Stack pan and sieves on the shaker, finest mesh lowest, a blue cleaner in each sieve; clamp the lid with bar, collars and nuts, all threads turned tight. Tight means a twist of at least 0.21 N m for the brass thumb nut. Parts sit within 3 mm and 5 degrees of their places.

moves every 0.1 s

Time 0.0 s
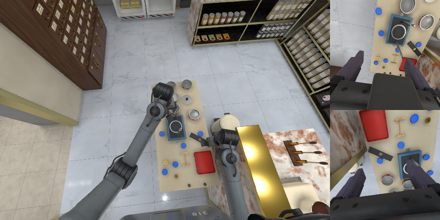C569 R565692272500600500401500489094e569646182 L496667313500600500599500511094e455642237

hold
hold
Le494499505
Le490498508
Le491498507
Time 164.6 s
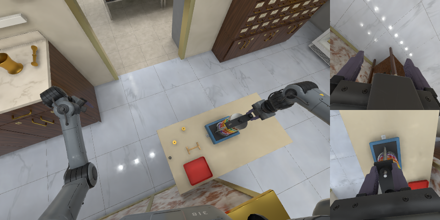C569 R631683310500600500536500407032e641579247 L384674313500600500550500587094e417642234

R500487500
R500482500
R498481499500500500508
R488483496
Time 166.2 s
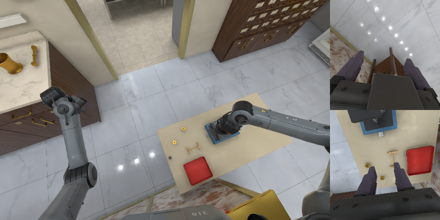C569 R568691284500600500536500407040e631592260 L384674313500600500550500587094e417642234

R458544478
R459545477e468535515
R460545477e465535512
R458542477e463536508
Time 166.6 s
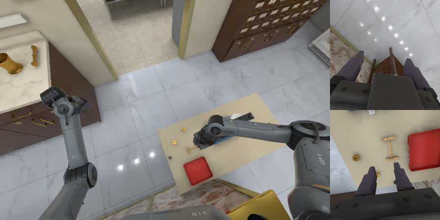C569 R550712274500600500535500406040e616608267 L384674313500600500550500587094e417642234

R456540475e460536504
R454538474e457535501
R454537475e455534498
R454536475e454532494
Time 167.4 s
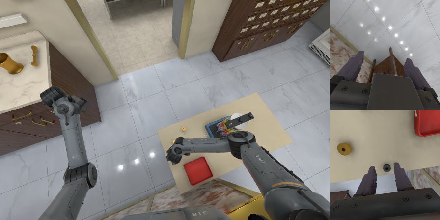C569 R512744254500600500535500406040e577635263 L384674313500600500550500587094e417642234

R490513494500499500500
R497506498
hold
hold
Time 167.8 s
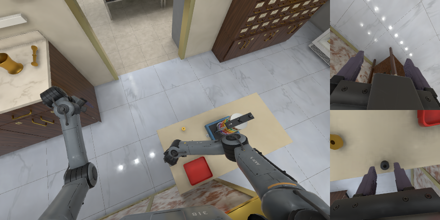C569 R509747252500600500536500407040e574637262 L384674313500600500550500587094e417642234

R501504501
R501509501500500501500
R500512500
R500513500501500500460
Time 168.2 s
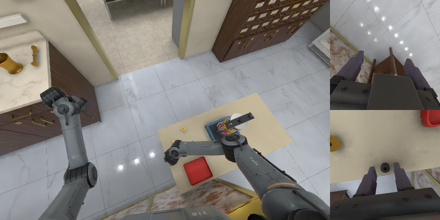C569 R509751252500600500536500407040e573637261 L384674313500600500550500587094e417642234

R500509500
R500505499
R501502500
hold
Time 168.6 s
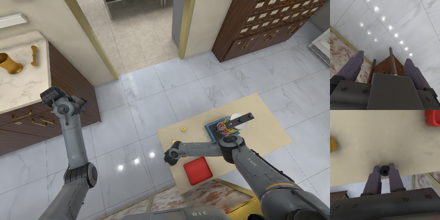C569 R509754252500600501536501407021e571638260 L384674313500600500550500587094e417642234

hold
R500495500
R502488501
R509481505
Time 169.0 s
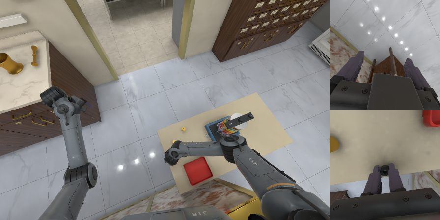C569 R510751252500600501536501407021e573637261 L384674313500600500550500587094e417642234

R517475510
R528468515499500500500e533482514
R536464519e540476515
R542461522e544472512
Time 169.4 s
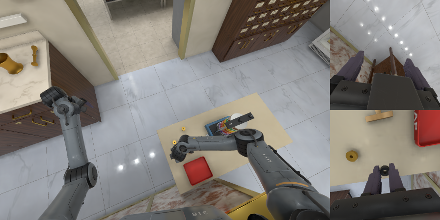C569 R521737258499600500536500407021e588630266 L384674313500600500550500587094e417642234

R543460523
R543460523
R543460523
R543459523500501499500
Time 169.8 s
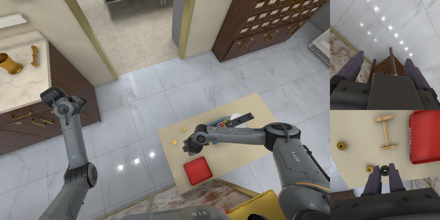C569 R540719268499600500536500407021e608616268 L384674313500600500550500587094e417642234

R543458522
R543459522
R543459522
R543459522
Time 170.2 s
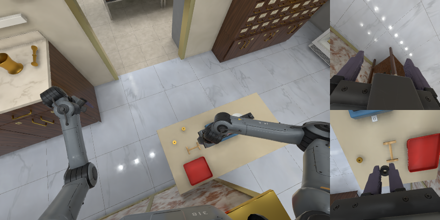C569 R559701278500600500535500406021e625600263 L384674313500600500550500587094e417642234

R542459522e529463483
R542459522e525465481
R542459522e522469479
R541461522
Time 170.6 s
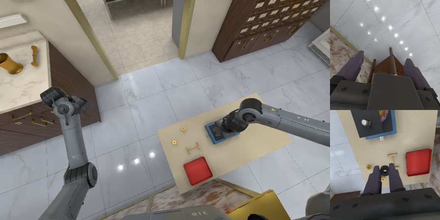C569 R578682288500600500535500406021e636584254 L384674313500600500550500587094e417642234

R540463521
R534469518500499500500
R527478514
R518490510
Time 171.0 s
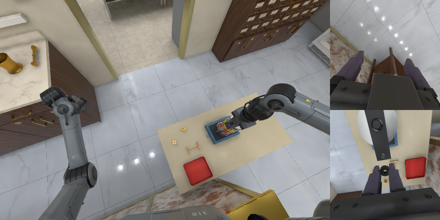C569 R593668296500600500536500407021e642576246 L384674313500600500550500587094e417642234

R510499506
R504507502
R501511500
R500508500
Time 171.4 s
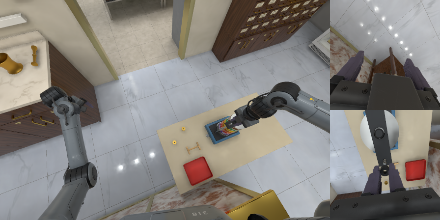C569 R596670297500600500536500407021e642577246 L384674313500600500550500587094e417642234

hold
hold
hold
R500501500
R500503500
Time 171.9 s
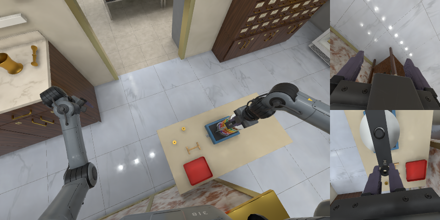C569 R596671297500600500536500407021e642577246 L384674313500600500550500587094e417642234

R499505500
R499506500
R500506500
R500505500
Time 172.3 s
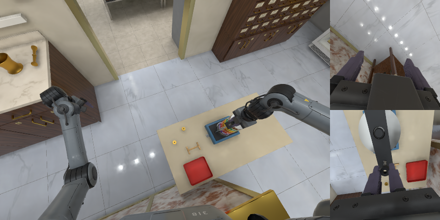C569 R596673297500600500536500407021e641578246 L384674313500600500550500587094e417642234

R500505500
R500506500
R500506500
R500505500
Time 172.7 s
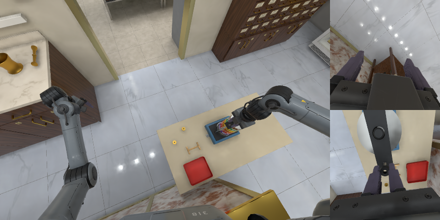C569 R596676297500600500536500407021e641579247 L384674313500600500550500587094e417642234

R500505500
R500506500
R500506500
R500505500
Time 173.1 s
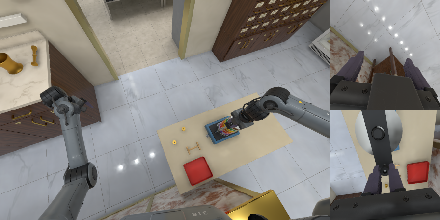C569 R596678297500600500536500407021e641579247 L384674313500600500550500587094e417642234

R500505500
R500505500
R500506500
R500506500
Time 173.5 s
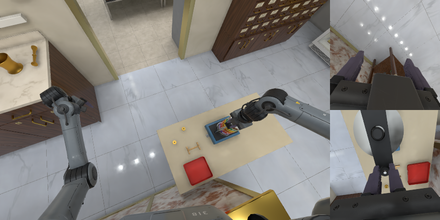C569 R596681297500600500536500407021e640580248 L384674313500600500550500587094e417642234

R500505500
R500505500
R500505500
hold
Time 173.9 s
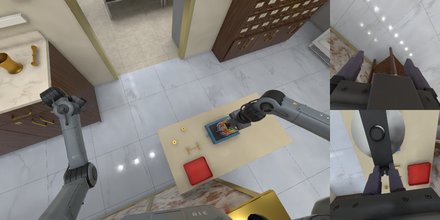C569 R596683297500600500536500407021e640581248 L384674313500600500550500587094e417642234

hold
hold
hold
R500501500500500500511
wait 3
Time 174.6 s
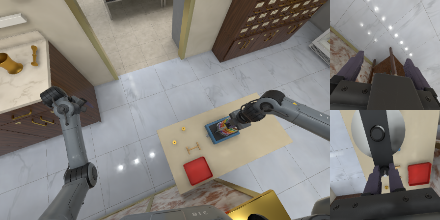C569 R596683297500600501536500407024e640581248 L384674313500600500550500587094e417642234

hold
hold
hold
hold
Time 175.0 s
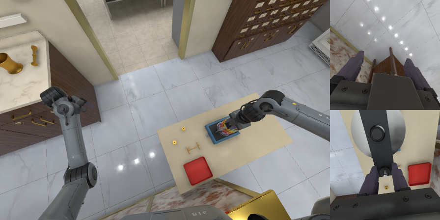C569 R596683297500600500536500407032e640581248 L384674313500600500550500587094e417642234

hold
hold
hold
hold
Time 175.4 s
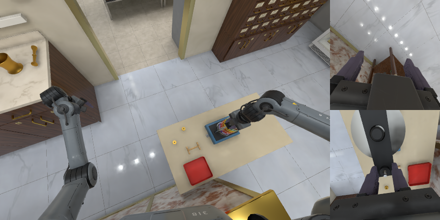C569 R596683297500600500536500407032e640581248 L384674313500600500550500587094e417642234

R500494500
R500487500
R500483500
R499483500500500500516
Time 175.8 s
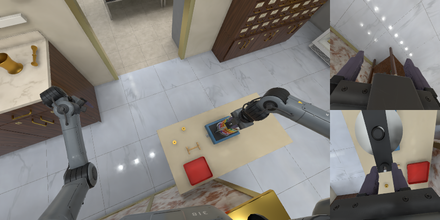C569 R596677297500600501536501407032e641580247 L384674313500600500550500587094e417642234

R492491497500498500500
R484501494499495500500
R473511490499490500500e492505515
R464518488500487500500e487512520
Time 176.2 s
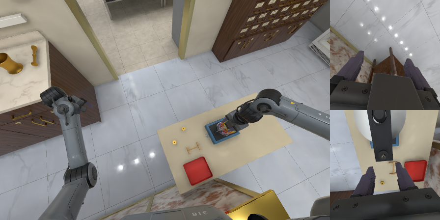C569 R587679294500600500546500411048e639580250 L384674313500600500550500587094e417642234

R457526488500484500500e483519524
R454534488500480500500
R455540491500479500500
R457543493500479500500
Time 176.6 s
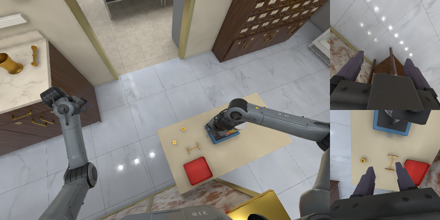C569 R567695290500600499570499429048e629591262 L384674313500600500550500587094e417642234

R459544494500478500500
R460545494500478501500
R459545493500478501500e462529518
R459544492501478500500e458528517
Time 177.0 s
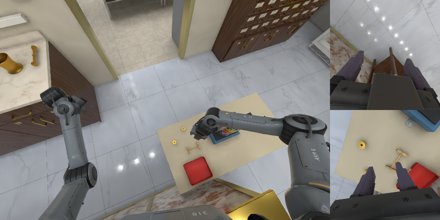C569 R549716287500600499590500457048e613605272 L384674313500600500550500587094e417642234

R457542491501478500500e456527513
R457541490500478500500
R457540489500478500500
R458539490500478501500
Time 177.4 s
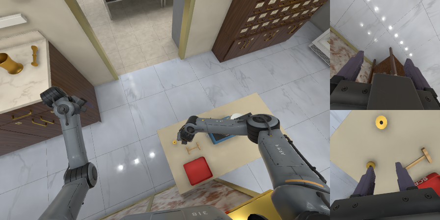C569 R529734282501600499600499490048e591618276 L384674313500600500550500587094e417642234

R464534492500481501500
R472528494501486500500
R482521496501491500500
R491513498500495500500
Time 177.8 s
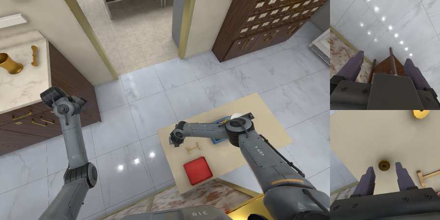C569 R518746280500600500600500510048e575625275 L384674313500600500550500587094e417642234

R497506500
hold
hold
hold
hold
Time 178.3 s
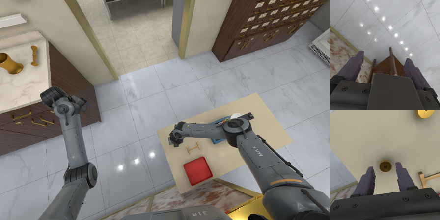C569 R518747280500600500599500510048e573626274 L384674313500600500550500587094e417642234

R501504500
R502510500501500501500
R501514500
R500514500500500500460
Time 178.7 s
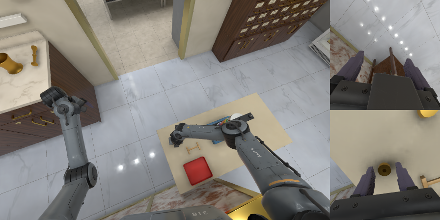C569 R519751280500600500599500510048e572627273 L384674313500600500550500587094e417642234

R499510500500500500460
R500505500500500500460
R501502500500500500460
R500500500500500500469
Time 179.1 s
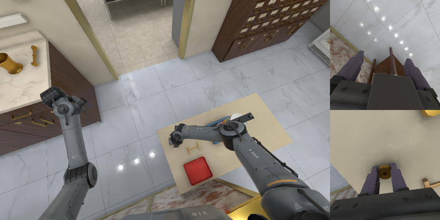C569 R518753280500600500599500510028e570629272 L384674313500600500550500587094e417642234

hold
hold
R500495500
R502488501
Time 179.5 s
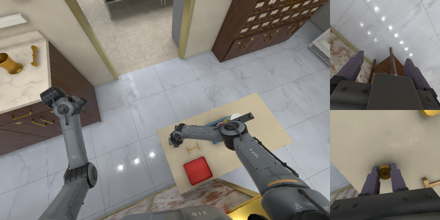C569 R518752280500600500599500510027e570628272 L384674313500600500550500587094e417642234

R510480505500498500500
R518473510500496500500
R530466515500494500500
R538461518499492500500e540466516
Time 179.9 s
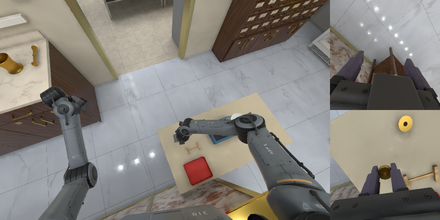C569 R529739285500600501598500518027e582620277 L384674313500600500550500587094e417642234

R544460520499490499500
R546460521499489499500
R546461520499489500500
R547461520500488500500
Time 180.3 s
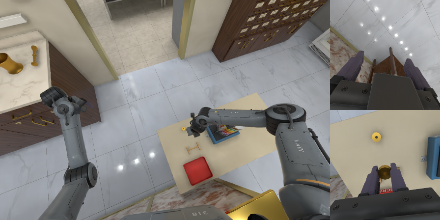C569 R549720294500600500594500534027e601604280 L384674313500600500550500587094e417642234

R547461520500487500500
R547462520500486500500
R546461521500486500500
R545461522499487500500
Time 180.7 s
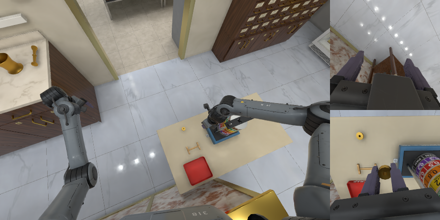C569 R570703303500600500585500553027e618588275 L384674313500600500550500587094e417642234

R543460524499487500500e523468487
R543459524500487499500
R545460520500486499500
R549462513500486500500
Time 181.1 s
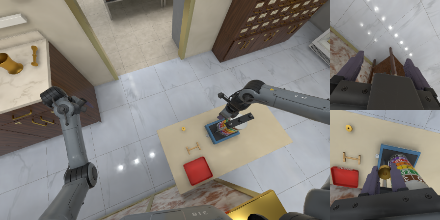C569 R590685312500600500571500570027e629575268 L384674313500600500550500587094e417642234

R553465507500486500500
R555468501500485500500
R555471498500485500500
R555474496500485499500
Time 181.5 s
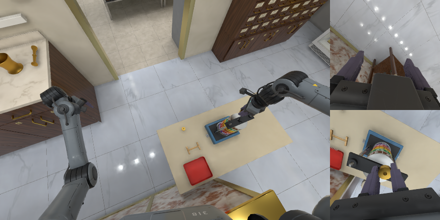C569 R615671312500600500554500584027e639569253 L384674313500600500550500587094e417642234

R548479495500487499500
R539486496500490500500
R526495497499493500500
R515502498499496499500
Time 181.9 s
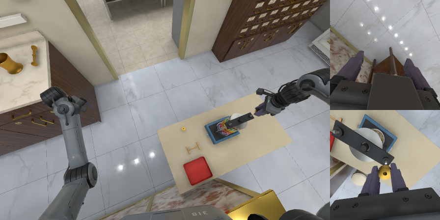C569 R630666311500600500542500591027e643568245 L384674313500600500550500587094e417642234

R506508499500498499500
R501511500
R500507500
hold
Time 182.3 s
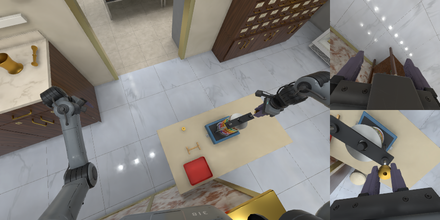C569 R631669310500600500541500591027e642569245 L384674313500600500550500587094e417642234

R500500500
hold
hold
R500502500
R500504500500500501500
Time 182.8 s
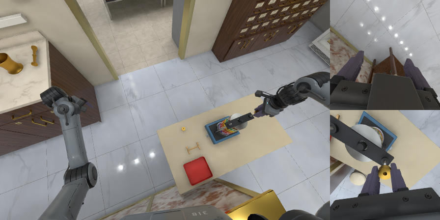C569 R631670310500600500541500591027e642569245 L384674313500600500550500587094e417642234

R500506500
R500506500
R499505500
R499505500e499497502
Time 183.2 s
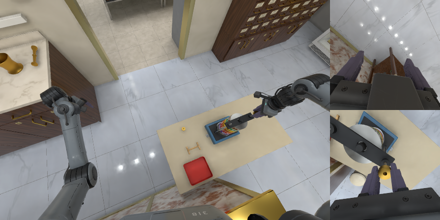C569 R630673310500600500541500591027e642569246 L384674313500600500550500587094e417642234

R500505500
R500505501
R500506500
R500505500
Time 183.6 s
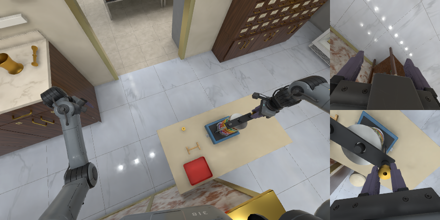C569 R630675310500600500541500591027e642569248 L384674313500600500550500587094e417642234

R501505500
R500505500
R500505500
R500506500
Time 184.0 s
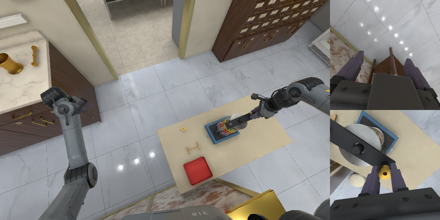C569 R631678310500600500541500591027e641570248 L384674313500600500550500587094e417642234

R500506500
R500505500
R500503500
R500501500
R500501500
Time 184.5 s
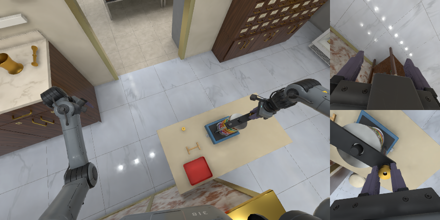C569 R630680310499600500541500591027e641571249 L384674313500600500550500587094e417642234

hold
hold
R500501500500515500500
R500501500500532500500
R500501501500544500500
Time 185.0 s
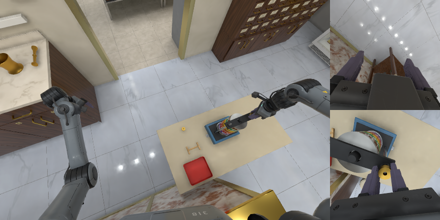C569 R631680310499600500568500574027e641571249 L384674313500600500550500587094e417642234

R500501501500551500500
R501501501500555500500
R501501500500555500500
R501501500500555500500e501501500
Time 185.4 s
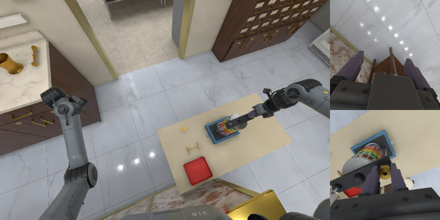C569 R631680311500600500600500500027e641573248 L384674313500600500550500587094e417642234

R501501500500556500500
R501501500500556500500
R501501500500555500500
R501501500500555500500
